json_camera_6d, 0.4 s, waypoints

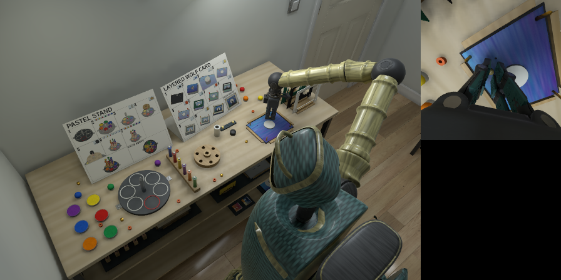R 320 -131 1738, 0 66 75, -17 74 -65, 12. Base. Camera 1257, 0 -65 -76
{"arm": {"position": [0.320, -0.131, 1.738], "rotation": [0.986, 0.126, -0.108, -0.166, 0.743, -0.649], "gripper": 0.012}, "base": [0.000, 0.000, 0.000]}

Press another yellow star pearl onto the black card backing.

{"arm": {"position": [0.284, -0.147, 1.704], "rotation": [0.904, 0.324, -0.279, -0.427, 0.683, -0.592], "gripper": 0.026}, "base": [0.000, 0.000, 0.000]}
